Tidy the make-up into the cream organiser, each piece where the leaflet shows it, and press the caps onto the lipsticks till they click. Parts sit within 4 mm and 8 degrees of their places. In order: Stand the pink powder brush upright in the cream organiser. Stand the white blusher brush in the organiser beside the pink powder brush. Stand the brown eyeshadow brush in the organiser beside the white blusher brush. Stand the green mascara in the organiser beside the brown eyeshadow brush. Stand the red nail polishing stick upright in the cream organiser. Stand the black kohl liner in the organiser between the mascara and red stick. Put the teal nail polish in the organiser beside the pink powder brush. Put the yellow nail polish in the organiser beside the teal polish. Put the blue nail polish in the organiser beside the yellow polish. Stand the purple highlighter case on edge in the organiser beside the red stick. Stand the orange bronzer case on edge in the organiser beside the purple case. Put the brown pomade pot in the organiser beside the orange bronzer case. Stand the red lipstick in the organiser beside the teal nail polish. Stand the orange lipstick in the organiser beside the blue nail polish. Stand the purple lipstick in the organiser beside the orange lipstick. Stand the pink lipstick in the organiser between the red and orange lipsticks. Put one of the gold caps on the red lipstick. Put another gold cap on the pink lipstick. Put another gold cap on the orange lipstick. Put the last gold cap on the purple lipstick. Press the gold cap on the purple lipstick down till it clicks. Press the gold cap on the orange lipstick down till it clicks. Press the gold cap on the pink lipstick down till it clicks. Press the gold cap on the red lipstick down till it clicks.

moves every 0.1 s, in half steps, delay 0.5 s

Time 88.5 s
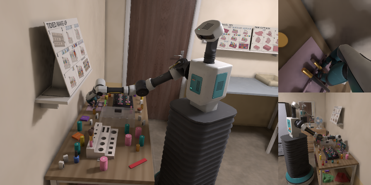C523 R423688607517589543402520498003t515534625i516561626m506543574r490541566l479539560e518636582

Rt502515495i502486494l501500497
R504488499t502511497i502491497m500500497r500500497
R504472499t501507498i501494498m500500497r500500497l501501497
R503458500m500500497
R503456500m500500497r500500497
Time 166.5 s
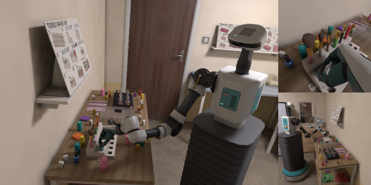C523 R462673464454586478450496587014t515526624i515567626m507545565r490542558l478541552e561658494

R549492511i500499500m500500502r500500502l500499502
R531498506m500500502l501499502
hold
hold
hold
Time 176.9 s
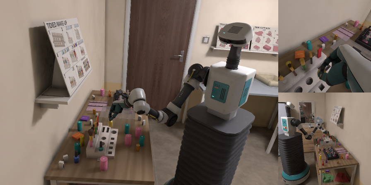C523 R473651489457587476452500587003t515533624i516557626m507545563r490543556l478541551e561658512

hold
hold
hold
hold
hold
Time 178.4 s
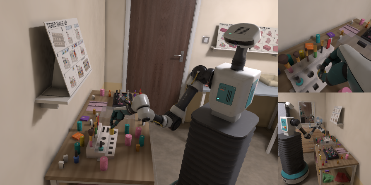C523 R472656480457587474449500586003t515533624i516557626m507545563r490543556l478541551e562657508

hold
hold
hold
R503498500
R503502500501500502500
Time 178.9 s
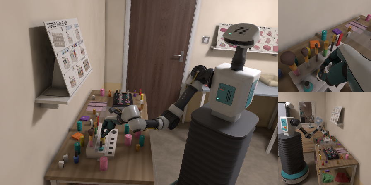C523 R462667477456586475450500587003t515533624i516557626m507545563r490543556l478541551e560655507

R503504500
R503508500
R503508500
R503508500
R503508500
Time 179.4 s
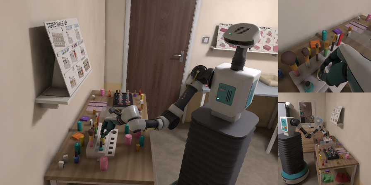C523 R462667477456586474450500587003t515533624i516557626m507545563r490543556l478541551e560655507

R503508500
R503508500
R502508499
R503508500
R503506500
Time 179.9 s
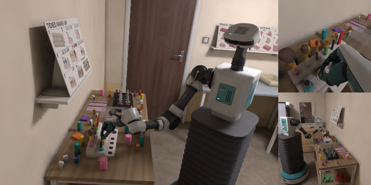C523 R462670477456586475450499587003t515533624i516557626m507545563r490543556l478541551e561656508

hold
hold
Rt502507498i501493498
R503496500t500503499i500497499
Rt500499500i500501500
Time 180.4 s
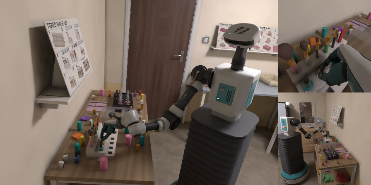C523 R462673477456586475450500587003t515533624i516557626m507545563r490543556l478541551e561657508

R503494500t500497500i500503500
R504494502t500495500i500505500
R507490502t500492500i499510500m500500502r500499502l501498502
R514476507t499496500i499507500m500499507r500498506l500498505
R519456507503498500500m500499505r500498504l501498505
R515432503510490497500t500501500m500498505r500497504l500499503
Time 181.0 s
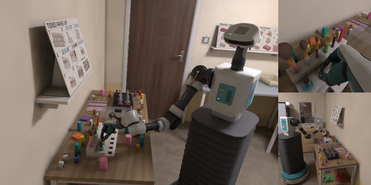C523 R462673477456586475450500587005t516532624i516558626m507545563r490543556l478541551e561657508

R508416494518480490500t500501500m499498504r500498504l500500502
R500408487524474488500l500500502
R498414486524474488500m500500502
R497420484525474489500m500501502r500501502l501500502
R498430486525474489500
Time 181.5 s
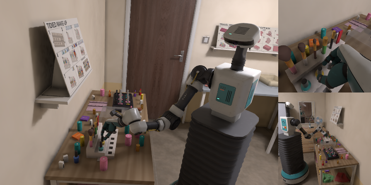C523 R465668478456586476449498586015t515526624i515567626m507544568r490541561l479539556e561657508

R498448488521478490500l500500502
R498466491515484493500m500501501l500500501
R500482494m500501501r500500501
Rm500501501
R503496500500500500500
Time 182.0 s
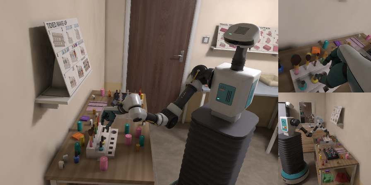C523 R465650476468593484433489574013t515526624i515568626m507542572r490539564l478539558e555650502

hold
hold
B503499500
B510498500
R502498499 B520495499
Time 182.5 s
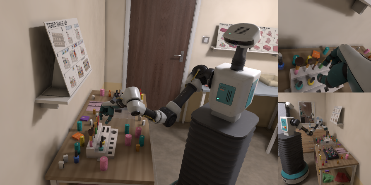C523 R464642474474596491424485564014t515526624i515568626m506543574r490540566l479539560e552645498

B530492498
B537490498
B542489498
B542489498
B539490498
B532492498
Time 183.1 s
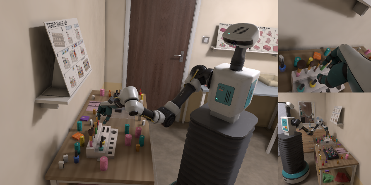C523 R459642471474596491425485564014t515526624i515568626m506543574r490540566l479539560e545645494

B524494499
B514497499
hold
hold
hold
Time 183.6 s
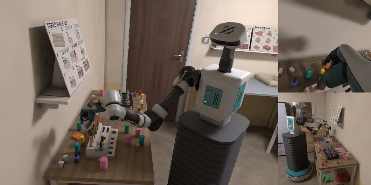C523 R440643461474596492425485565014t515526624i515568626m506543574r490540566l479539560e530645486

hold
hold
hold
hold
hold
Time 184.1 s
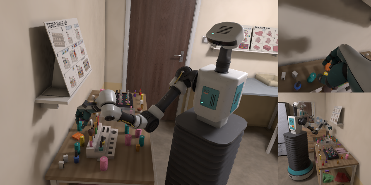C523 R437642460474596492425485565014t515526624i515568626m506543574r490540566l479539560e524646483

R502504496507492496500
R499516490515482493500
R496526483524472488500
R496534480530466486500
R495536478534464485500
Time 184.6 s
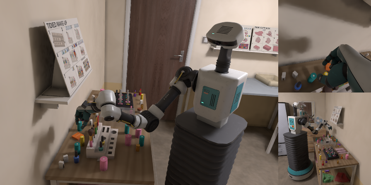C523 R437642459474596492425485565014t515526624i515568626m506543574r490540566l479539560e524645482

R496540477536462483500
R495538478536460483500
R496540477536460483500
R495540475536460483500
R495540475536460483500
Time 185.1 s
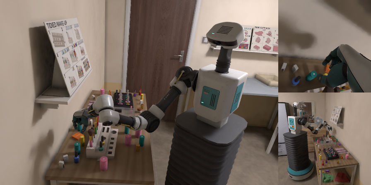C523 R436650456484598508411483542014t515526624i515568626m506543574r490540566l479539560e525645480

R496540477534460485500
R499536480531464487500
R500528484525472489500
R499518490516480491500
R500508494509490495500
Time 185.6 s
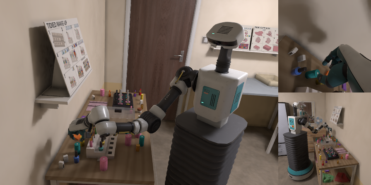C523 R434660452491594532401488508014t515526624i515568626m506543574r490540566l479539560e526643477

hold
hold
hold
R504522502498500501500
R504544502
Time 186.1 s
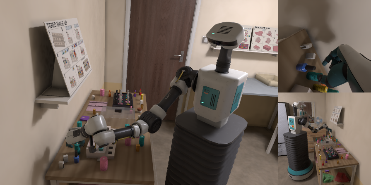C523 R433668448491586550402500482014t515526624i515568626m506543574r490540566l479539560e526641473

R504552502
R502536499
R502520499
hold
R503496500
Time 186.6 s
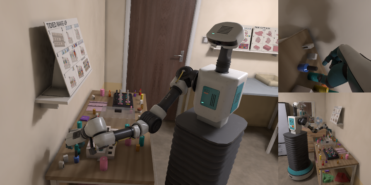C523 R433673448490586551402500481014t515526624i515567626m506543574r490540566l479539560e527642474

hold
hold
Rt500505500i500493500
hold
Rt500505500i501493500
Rt500504500i501492500
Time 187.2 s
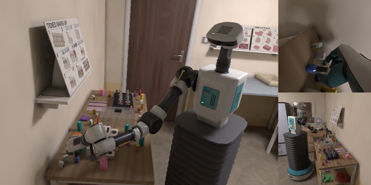C523 R433678448490586550402500481014t515526624i515568626m506543574r490540566l479539560e527643474

Rt500504500i501493500
Rt500505500i500496499
Rt500504499i501494498r500500499
Rt501509497i502490496m500500497r500500497l500501498
R503484500i502489496l501500497
R503460500t501511497i502488497m500500497r500500497l501501497
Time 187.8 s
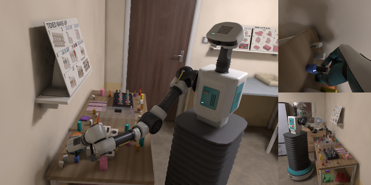C523 R433678448490586550402500481004t515532625i516559627m506543574r490540566l479539560e527643474

R518438500i501490497m500500497r500500497l501501497
R544426502t501510497m500500497r500500497
R572428502500498500500i501489496m500500497r500500497l500500498
R586432503m500500497r500500497l500500498
R597440507502498499500
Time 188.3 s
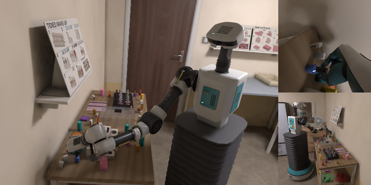C523 R433677448490586550402500481003t515532625i516557626m506544571r490540564l479539557e527642474

R598446514502498499500m500500497r500501497l500501498
R600452526502494499500
R597460541502490499500m500500497l500501498
R592470556502488499500
R585478570502484499500i502490497m500501498r499501499
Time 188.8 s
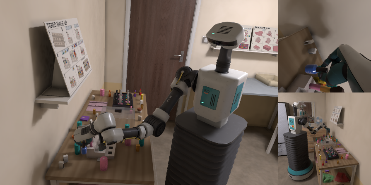C523 R445662449489586550402499480003t515532624i516556626m506544568r490540560l479540554e534647474

R572492583502482499500
R559504592502478499500
R530520592502478499500r500502499
R493536585502480499500
R457548570502484499500
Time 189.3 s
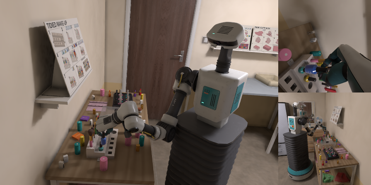C523 R470651459485586549404499472003t515532624i516556626m507544564r490541557l478541551e552659477

R436552554500488500500
R436546536500492500500
R447538524500494500500
R465524514
hold
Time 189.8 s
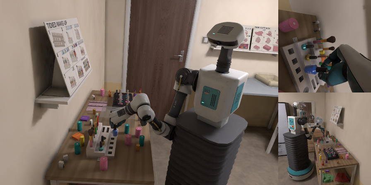C523 R476656480477586546410500456003t515533624i517557626m507545563r490543556l478542551e552667508

hold
hold
hold
Rt502510497
R500498500498500504500
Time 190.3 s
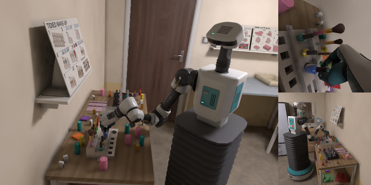C523 R462667488475586545413501450003t515533624i517557626m507545563r490543556l478542551e544664527

R497498497496500508500
R497498497498500510500
R500498497
hold
hold
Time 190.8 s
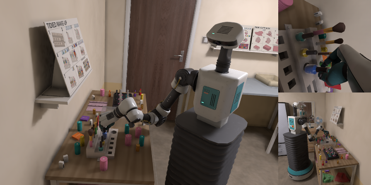C523 R462667488475586545413500450003t515533624i516557626m507545563r490543556l478542551e544664527

hold
hold
R502498499
hold
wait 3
R504500499
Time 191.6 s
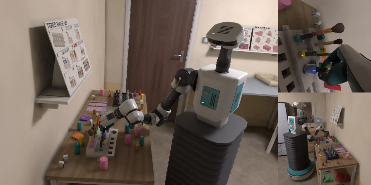C523 R461667488471585543413495450003t516533624i516557626m507545563r490543556l478542551e546664528

R504502499
R503506500
R503508500
R503510500
R503510500
R502508499
R502508499
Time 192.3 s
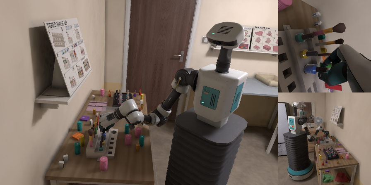C523 R462668488471585543413495450003t516533624i516557626m507545563r490543556l478542551e546665528

R502508499
R503508500
R503506500
hold
hold
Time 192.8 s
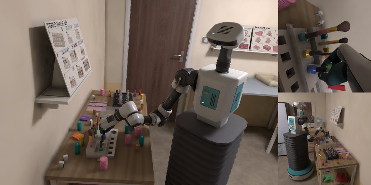C523 R462671488471585543413495450003t516533624i516557626m507545563r490543556l478542551e548665528

hold
Rt501506499i500494498
R503496497t500501500i500499500
Rt500498500i500502500
R502494496t500496500i500504500
Rt500491500i499512499m500500502r500499502l500499501
R503492497t500479499i499523498m500499505r500498504l500499503
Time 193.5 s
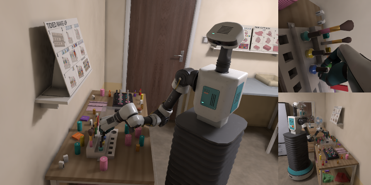C523 R462673488471585543413495450003t515533624i516557626m507545563r490543556l478542551e549665529

R508480491t500476500i499526499m500497506r500499503l500499503
R516466484t500484500m500499508r500499506l501499505
R533452483499498498500i500508500m500500506r500499505
R548444486496496495500m500501505r500500504l500500503
R546446483491494489500r500500502l500500502
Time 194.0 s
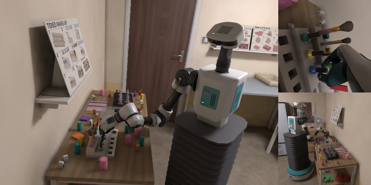C523 R462673488471585543413495450014t515526625i516565626m507545564r490542557l478541552e549665528

R527456480487492485500r500500502l500500502
R507472481486492486500l501499502
R494484484487494487500
R494492490r500500501
hold
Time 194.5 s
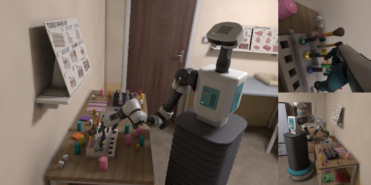C523 R467665485471586542414496449043t515507625i515587625m507543573r490541563l479540557e550666522

hold
hold
hold
B499498497
B494492489
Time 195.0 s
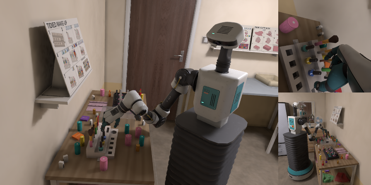C523 R470659480478592532417499445043t515507625i515587625m507543574r490541566l479539559e542663523

B488484477
B482477465
B477471456
B474468451
B473467450
